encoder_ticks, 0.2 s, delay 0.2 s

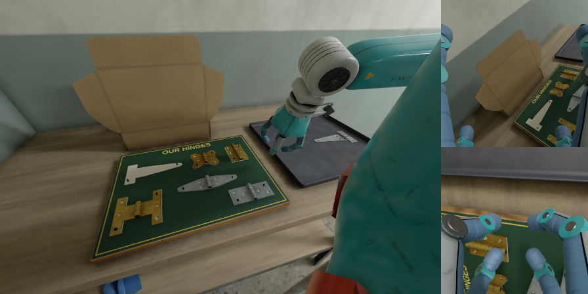R joints -17 66 -15 137 -147 81 121, 263 -420 97, 27 -16 -95, -21 95 -22, 36, tips 0 -25 123, 25 0 123, 0 25 123, -24 0 123. L joints 33 41 -11 135 -98 56 -71, 378 83 460, 30 -94 -17, -86 -35 37, 126, tips 0 73 123, 73 0 123, 0 -73 123, -73 0 123. Torso joints 574. Base. Head -47 38. Camera 134 -63 360, 54 -57 -62, -73 -68 0
1854,2796,1873,3603,377,2970,3425,36,0,-25,123,25,0,123,0,25,123,-24,0,123,2421,2510,1928,3589,930,2685,1236,126,0,73,123,73,0,123,0,-73,123,-73,0,123,574,0,0,2048,1514,2482

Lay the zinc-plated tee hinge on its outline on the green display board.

1663,2917,2030,3563,412,2861,3392,36,0,-25,124,25,0,124,0,25,123,-24,0,123,2421,2510,1928,3589,929,2686,1236,126,0,73,123,73,0,123,0,-73,123,-73,0,123,574,0,0,2048,1515,2482
